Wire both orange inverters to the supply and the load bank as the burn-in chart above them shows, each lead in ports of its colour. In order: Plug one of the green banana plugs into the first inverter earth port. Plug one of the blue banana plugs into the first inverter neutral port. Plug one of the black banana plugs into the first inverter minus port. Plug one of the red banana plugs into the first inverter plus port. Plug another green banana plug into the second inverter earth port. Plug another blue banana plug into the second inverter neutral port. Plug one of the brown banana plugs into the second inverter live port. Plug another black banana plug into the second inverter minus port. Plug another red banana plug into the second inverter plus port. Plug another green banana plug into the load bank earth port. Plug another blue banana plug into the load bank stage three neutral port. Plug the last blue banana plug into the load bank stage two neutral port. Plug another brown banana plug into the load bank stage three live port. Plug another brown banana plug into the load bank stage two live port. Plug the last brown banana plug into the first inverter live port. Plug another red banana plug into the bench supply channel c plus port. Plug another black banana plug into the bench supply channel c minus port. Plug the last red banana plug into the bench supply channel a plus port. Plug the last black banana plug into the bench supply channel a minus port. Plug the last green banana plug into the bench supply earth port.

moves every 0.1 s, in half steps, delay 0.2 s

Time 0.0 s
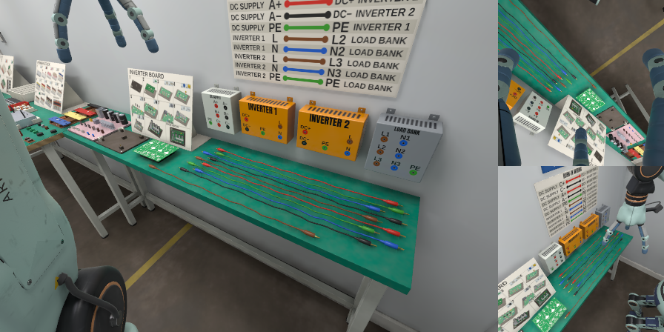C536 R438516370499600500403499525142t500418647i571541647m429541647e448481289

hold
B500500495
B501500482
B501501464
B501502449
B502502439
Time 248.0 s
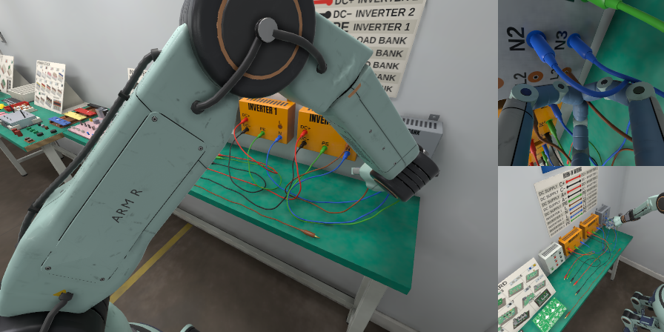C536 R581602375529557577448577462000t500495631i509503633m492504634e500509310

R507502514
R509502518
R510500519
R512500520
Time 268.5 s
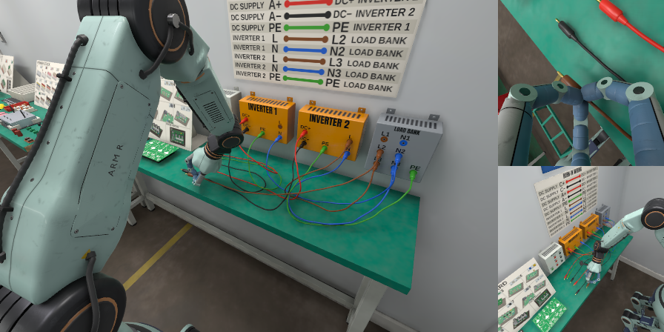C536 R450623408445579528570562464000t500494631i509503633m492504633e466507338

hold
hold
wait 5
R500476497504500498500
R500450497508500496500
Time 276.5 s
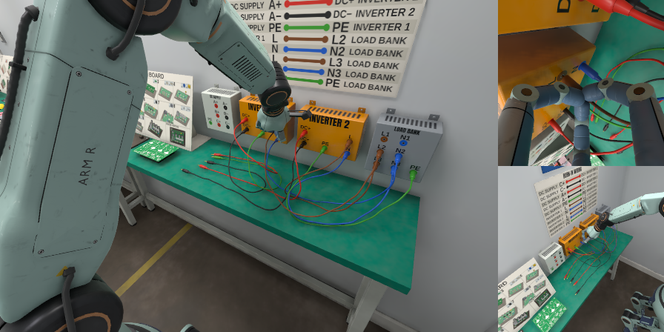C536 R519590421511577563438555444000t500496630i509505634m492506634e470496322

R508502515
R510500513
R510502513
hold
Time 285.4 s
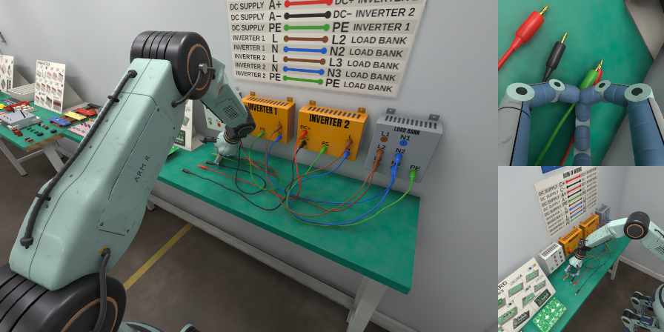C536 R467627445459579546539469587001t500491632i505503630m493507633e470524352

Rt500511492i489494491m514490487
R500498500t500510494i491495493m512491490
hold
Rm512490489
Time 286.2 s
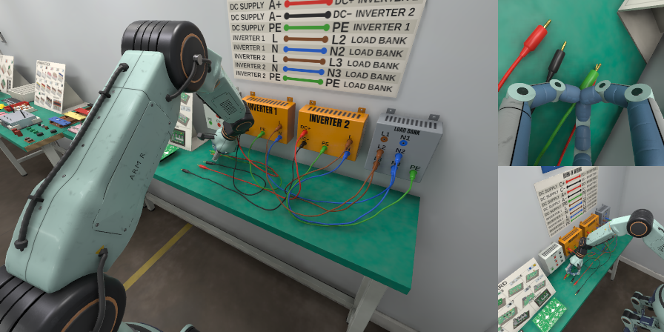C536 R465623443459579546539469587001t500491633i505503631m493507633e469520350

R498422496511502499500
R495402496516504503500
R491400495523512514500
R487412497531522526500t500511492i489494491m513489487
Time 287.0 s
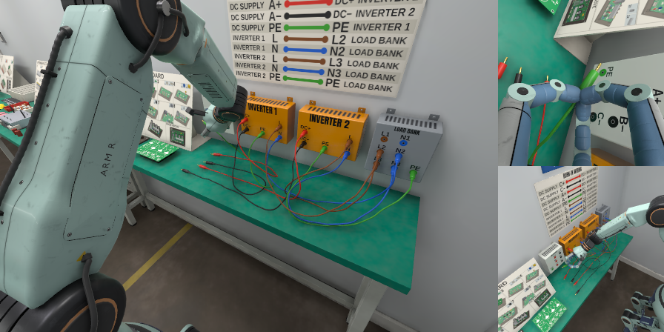C536 R462592442459555573560456567000t500491633i505503631m493507633e465503335

R478490508522546511500
R475496511516550506500
R474502512508554499500
R474508512501554496500
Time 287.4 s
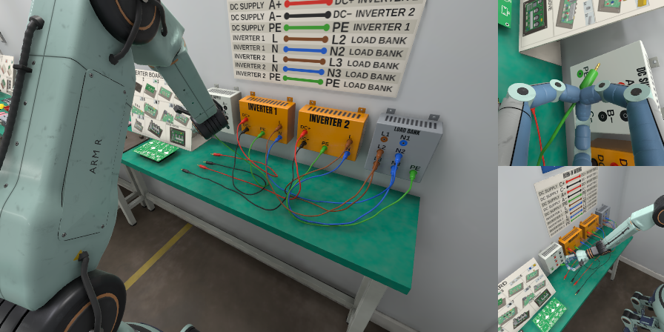C536 R459588443476538589580455540000t500491633i505503631m493507634e460499332

R476512514494552495500
R477512515488550495500
R477512515483548502500
R477512518477548509500
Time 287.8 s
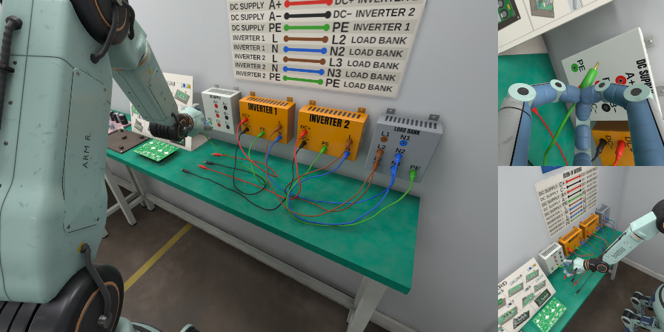C536 R454590446517538591588453503000t500492633i505503631m493507634e450499334

R482510519476544516500
R485510518475542524500
R490512518474536531500
R493514518476530538500
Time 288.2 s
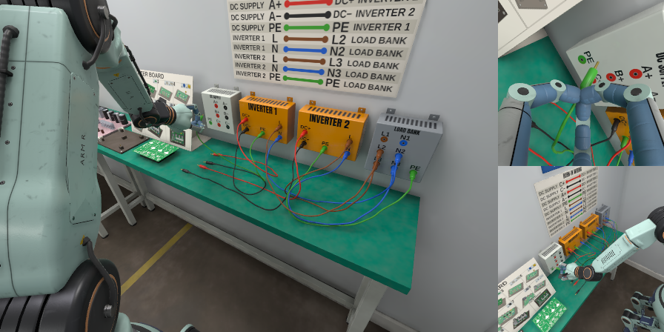C536 R450593450541554574589460480000t500492633i505503631m494507634e441502339

R497512519480526540500
R500512518483520536500t500512491i486492488m515488485
R503516518490512525500t500510493i489494491m513490488
R509520518497506510500t500509494m512490489
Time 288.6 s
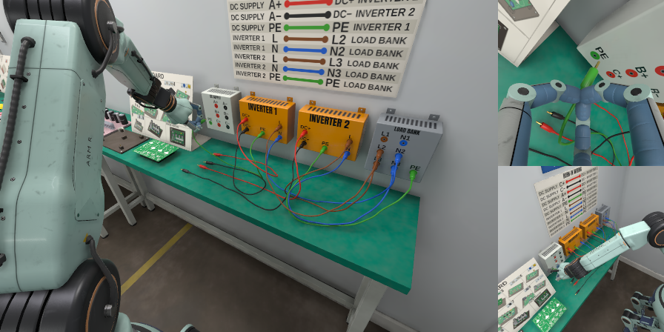C536 R449596453536575555592480466000t500492632i506503631m494507634e440507344

R507516514t500506496i492497494m508493493
Rt500503498i496499497m504495496
hold
hold
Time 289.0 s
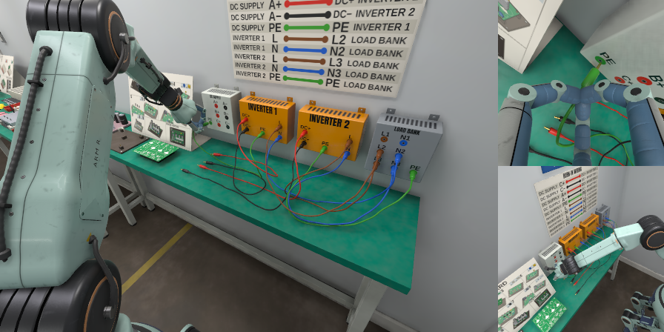C536 R450599457533580551592486462000t500493632i506502632m495506633e441511348

Ri495498497
Rt500505497m506496496
Ri494497496m506495495
Rt500506496i493497495m507495494
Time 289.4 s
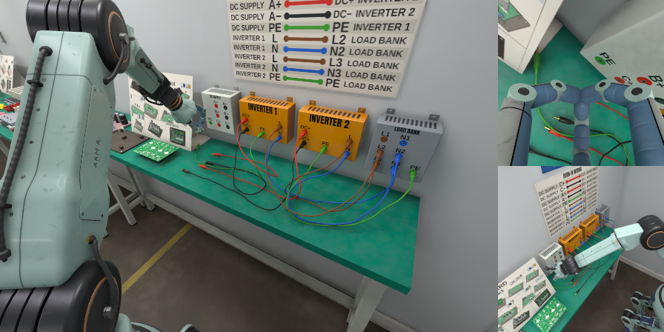C536 R450599457533580551592486462000t500492632i506503632m494504632e441511348

Rm508495494
Rt500507495i492496494m508494493
Rt500505497i494497496m506495495
Rt500502499i498499499m502497498
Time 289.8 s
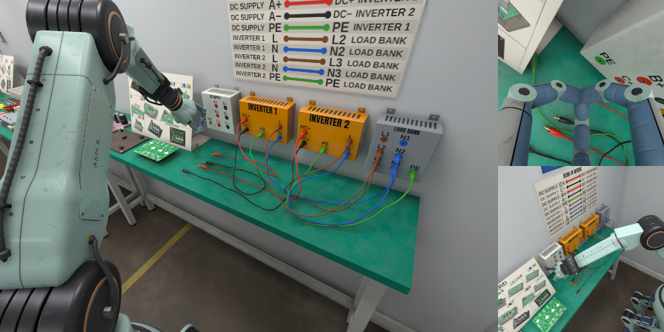C536 R450599457533579551592486462000t500493632i506503632m494505632e441511348

hold
Rt500502499
Rt500502498i498499499m502498498
hold
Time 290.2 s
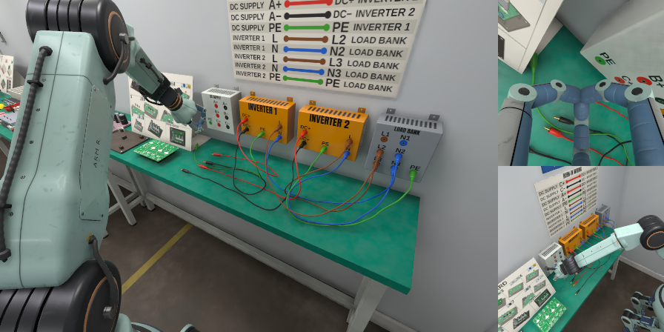C536 R450599457533579551592486462000t500492633i506503632m494504633e441511348

Rt500502498
hold
hold
hold
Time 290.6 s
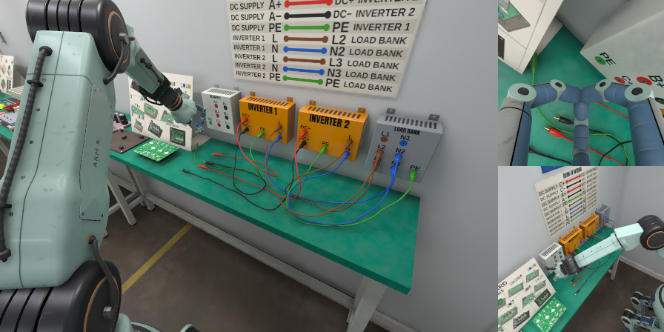C536 R450599457533579551592486462000t500492633i507503632m494504633e441511348

hold
hold
hold
hold
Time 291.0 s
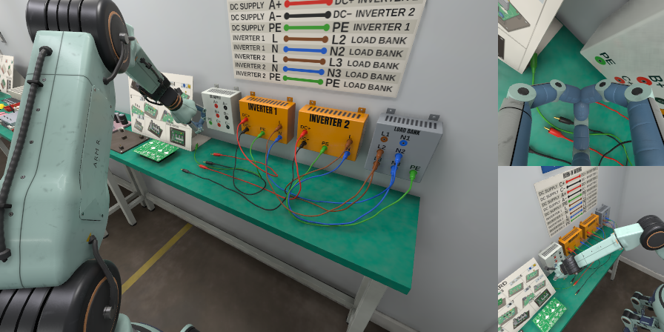C536 R450599457533579551592486462000t500492633i507503632m494504633e441511348

R496500492t500501499i499500499m501498498
R492498485t500498499i502502500m498500499
R486488476501494498500t500493500i506504501m494503500
R487478471504486495500t500492500i508505501m492504500
R497476469507470488500
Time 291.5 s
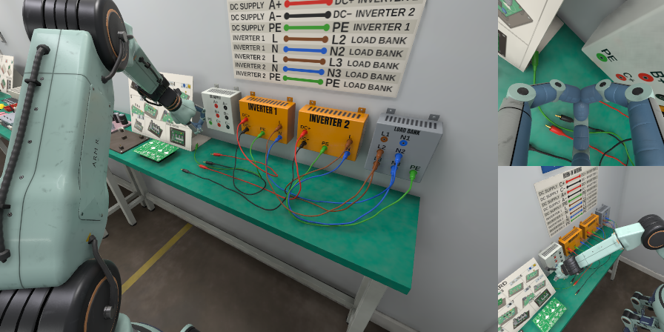C536 R449599455533579551592486462000t500492633i507503632m493504632e441510347

R509480471511452483500t500498500i503502500m497502500
R519484474511444483500
R526486478509444486500
R527490483505450488500
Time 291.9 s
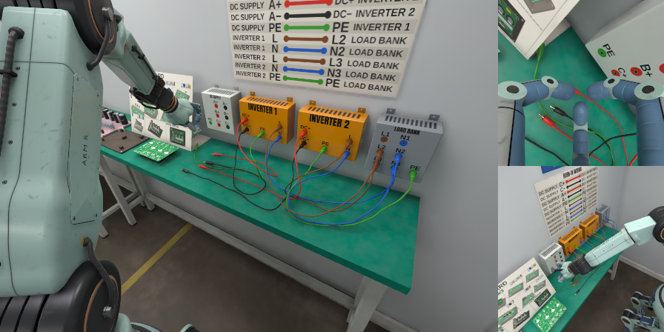C536 R448594449527574562596480483017t500484633i514508633m486508632e443501338

R524492486502458491500
R523494491501464493500
R525494492501468493500
R525498492504468493500
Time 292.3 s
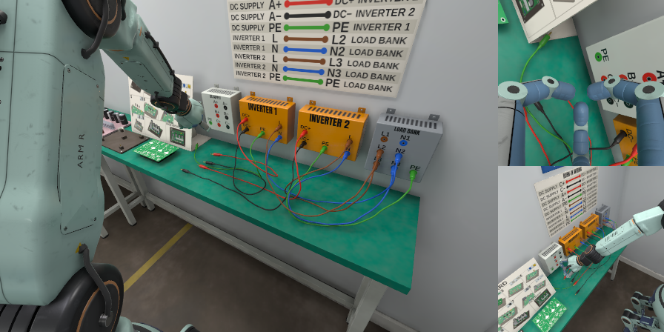C536 R453591445508569572594471518016t500484633i514508633m486508632e450497331

R525500495504466493500
R531506497503458490500
R537516499502450488500
R536538504493446489500
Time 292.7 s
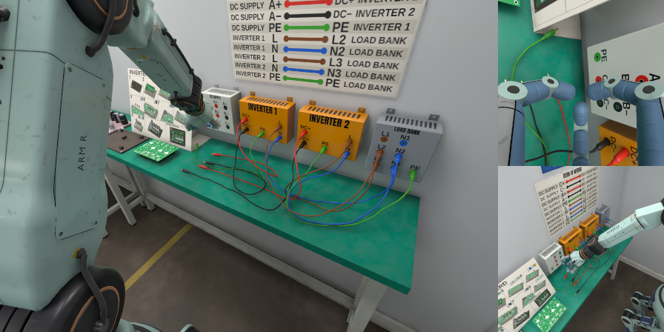C536 R458590444494567574584464540016t500484633i514508633m486508632e454496329

R532562508488446490500
R524586512484456492500
R514598512483470496500
R504592511486486498500
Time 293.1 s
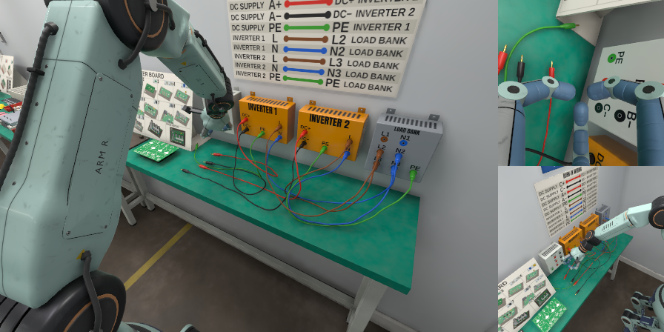C536 R464596444474570566562460567016t500484633i514508633m486508632e462503336

R501576508490496502500
R501558506493500502500
R502538504
R499520502
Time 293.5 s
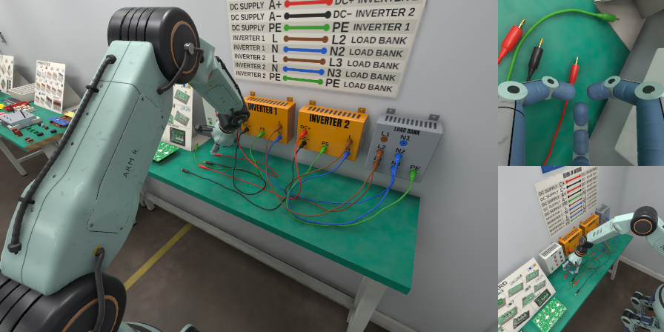C536 R466618446464578551547468582016t500484633i514508633m486508632e467517348

R499504502500500500500
hold
hold
R499506507500498500500t500499500i501500500m499501500
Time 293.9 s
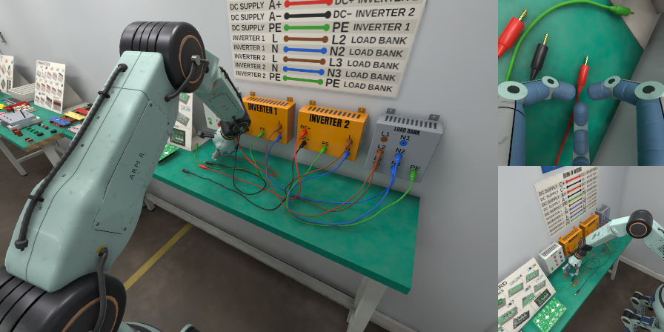C536 R466623446464579550547469582016t500484633i514508633m486508632e468520351

R497512513500496500500
R496514517500496500500
R496514517500496500500
R497518513
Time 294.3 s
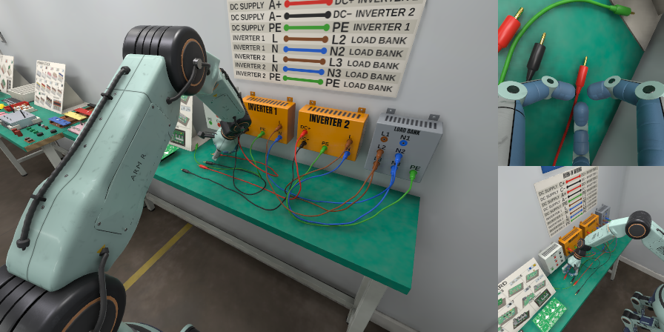C536 R466625448463579549546469583017t500484632i515508633m485509632e468522352

R498520512
R498518506
R499514502
R500510500
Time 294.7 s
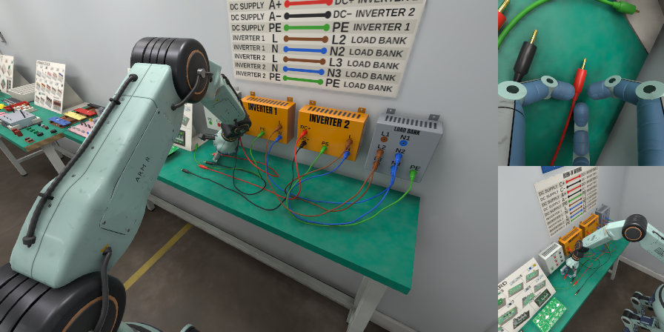C536 R465628451463579549545469584018t500483632i515508633m485509632e468527355

Rt500499501
Rt500504501i495498500m503497501
hold
Rt500505500m503497500
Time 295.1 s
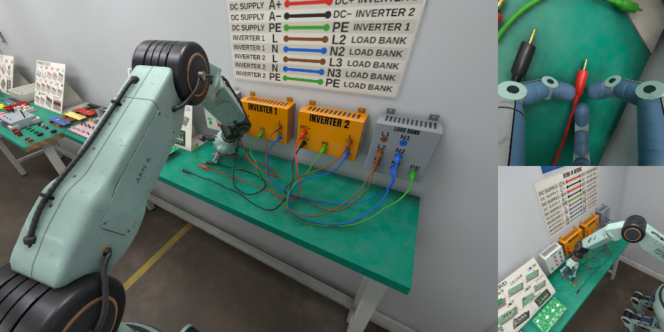C536 R465629451463579549545469584018t500484632i515508633m485510632e468527355

Rt500505500i495497500m504496500
Rt500504500i496497500m504496500
Rt500499500i500499500
Rt500503498i495497497m504497497
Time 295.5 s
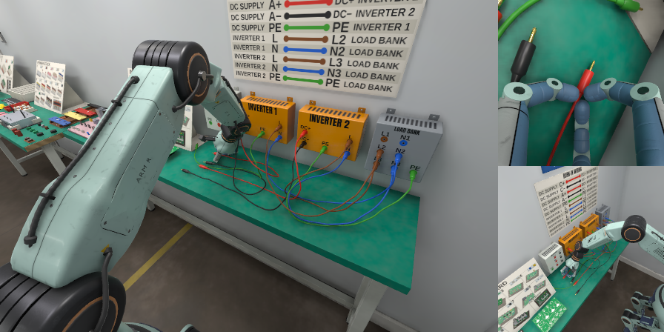C536 R465629451463579549545469584009t500488632i510506633m489508633e468527355

Rt500504497i494496495m505496495
hold
hold
Ri495497498
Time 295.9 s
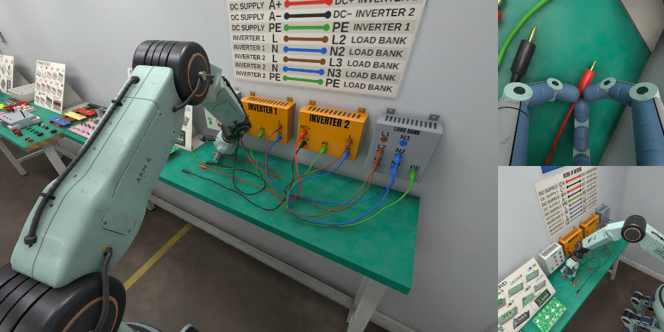C536 R465629451463579549545469584007t500489632i510506632m491506633e468528355

hold
Rt500504498i497498499m504496496
Rt500505498i496498498m505495496
hold
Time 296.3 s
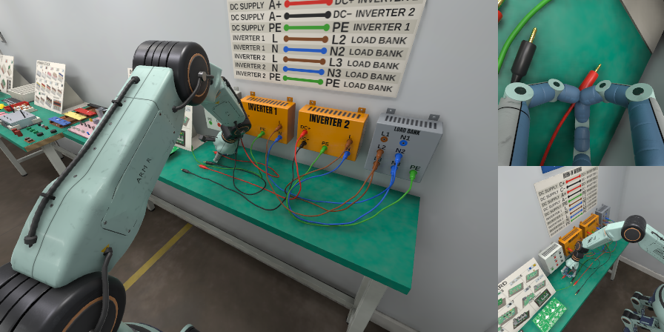C536 R465630451463579549545469584002t500490632i506503630m492506632e468528355

Rt500506497i495497497m507494495
Rt500506496i494497496m508494494
Rt500507496i494496496m509493493
R500502500t500508495i493496495m509493492
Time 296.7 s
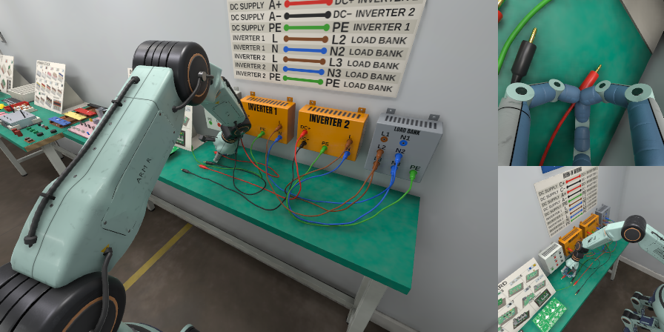C536 R465630451463579549545469584001t500491632i505503630m492507632e468528355

R500494500i492495494m510492491
R498486499t500509494i491495494m511492491
R497480497i491494493m511491490
R495476493m512491490
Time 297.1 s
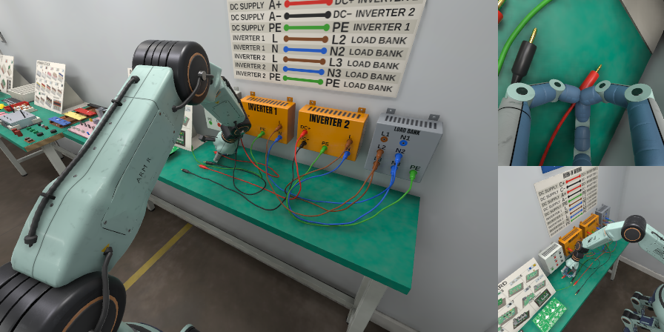C536 R465629451463579549545469584001t500491632i505503630m492507633e468527355

R492472488t500510493i490494492
R493478486
R497488495
hold
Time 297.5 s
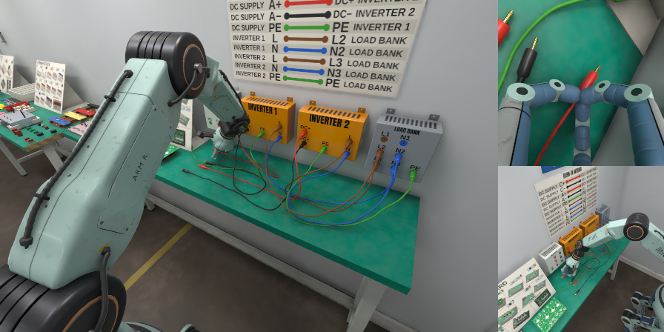C536 R464624450463579549545469584001t500491633i505503631m492507633e467523353

hold
hold
R500476497503500500500
R498450496506502499500
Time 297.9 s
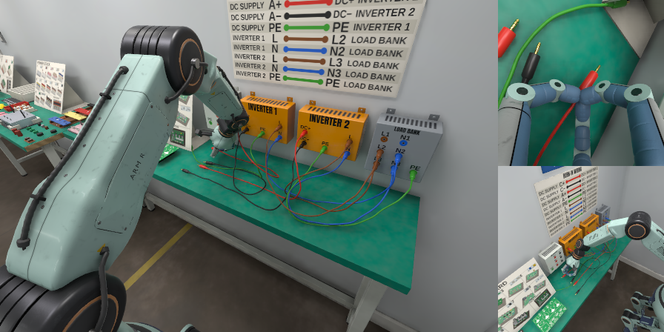C536 R463623449462579549545469584001t500491633i505503631m492507633e467522352

R497422495508508499500
R492406491513516500500
R488412490515530504500
R486434488512542510500
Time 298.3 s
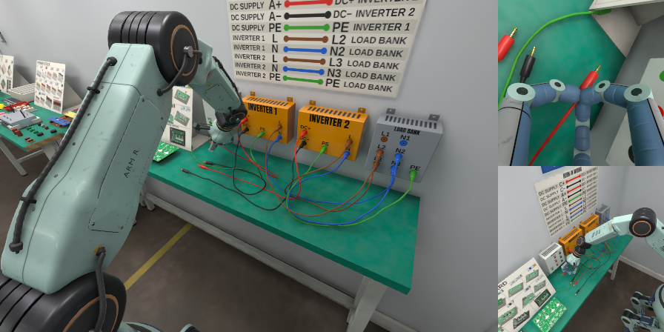C536 R463615448463577552546467582001t500491633i505503631m492507633e465515347

R485458490509546510500t500511492i489493491m513490488
R486476491504546508500t500510493i490494492m512491489
R488488493499544507500t500511492i488493490m514490487
R488492495499540507500i489493491m513490488
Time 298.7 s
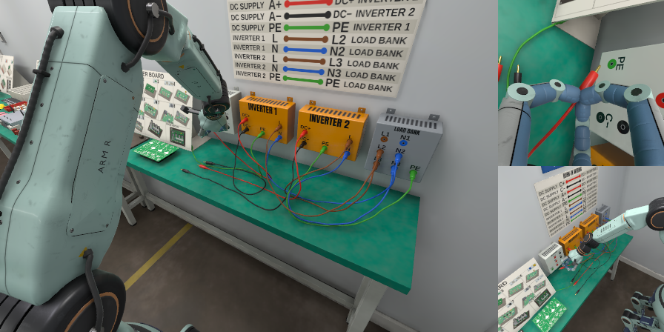C536 R461597446478569568570462561001t500491633i505503631m492507633e459502336

R490496497498534506500t500510493i490494492m512491489
R493498499496528505500
R493500499497526503500
R493500499497526503500
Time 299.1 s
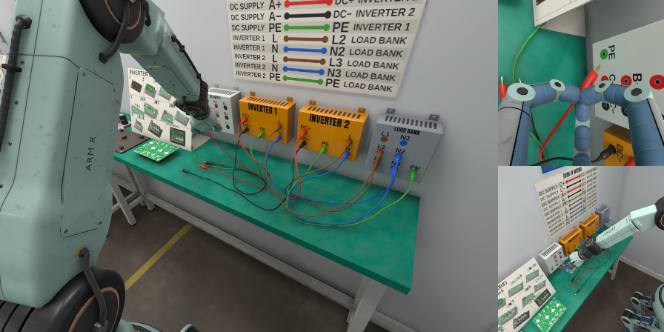C536 R459595445495569572587467538001t500491633i505503631m492507633e455499333

R494500501499528504500
R495500503501530506500
R493500505501534506500
R495500506501540506500
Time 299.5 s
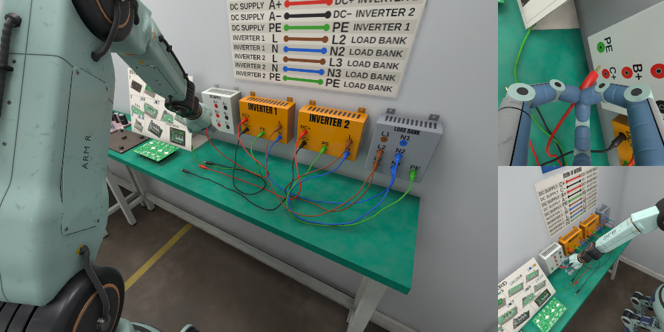C536 R458595445507570571594471520001t500491633i505503631m492507633e451498333

R497502510499544507500
R497502513496546507500
R500506513496542507500
R504508514496536507500t500511492i488493490m514490487
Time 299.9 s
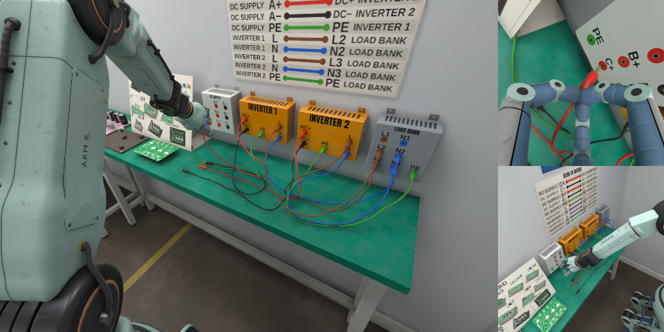C536 R457596447524571566597476491001t500491633i505503631m492507633e447500336

R507512516496524505500t500510493i490494492m512491489
R507516516497512503500
R505512509500504500500
R503504503
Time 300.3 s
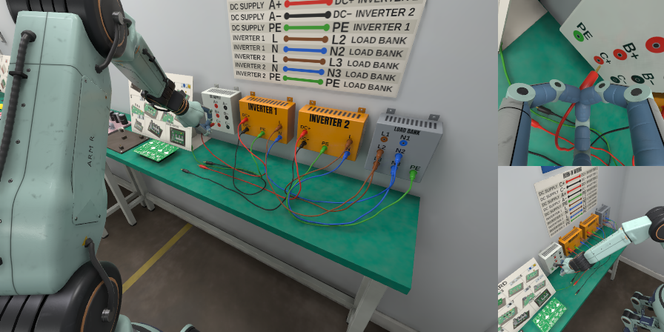C536 R458598449536575556592481467001t500491633i505503631m492507633e444505342

hold
hold
hold
R501502506501498498500
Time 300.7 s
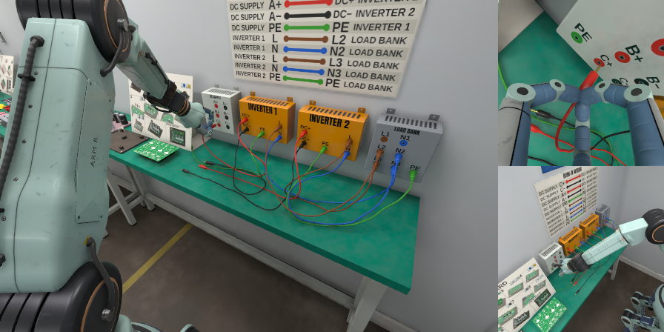C536 R459599451537575555592481465001t500491633i505503631m492507633e444506344

R501506508501496496500
R502508507
R503506503
R504504501
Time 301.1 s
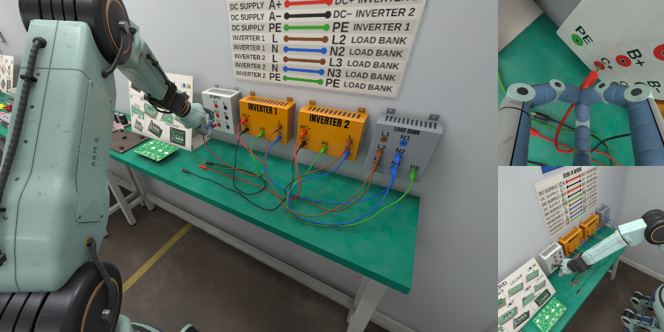C536 R459600452537574556592479466001t500491633i505503631m492507633e444507344

R504504501
R505506504
R505508504
R506504505
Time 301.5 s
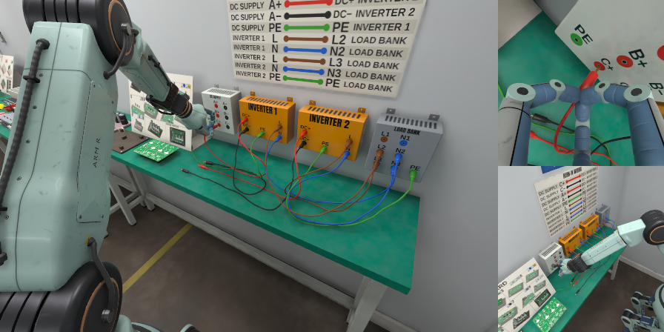C536 R460601452537574556592479467001t500491633i505503631m492507633e444508345

R505500507
R505498507t500511492i489493491m513490488
Rt500512491i488492489m515489486
Rt500513490i486492488m516489485
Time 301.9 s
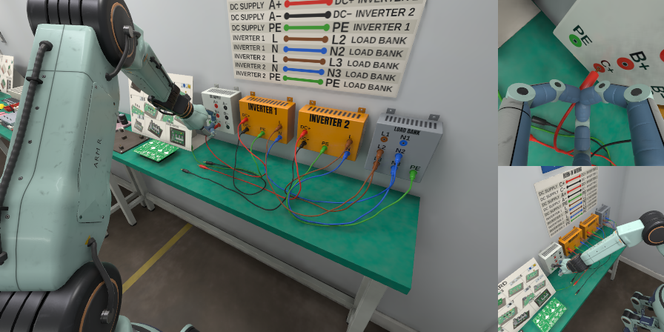C536 R461602453537574556592479467000t500491633i505503631m492507633e445509346

Rt500514490i485491487m517488484
hold
hold
R503500505
R505500509
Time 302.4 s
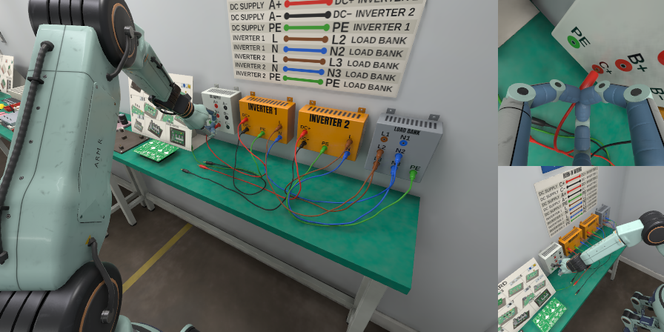C536 R461602453537574556592479467000t500491633i505503631m492507633e445509346

R508500512
R511500515
R513502516
R513502516
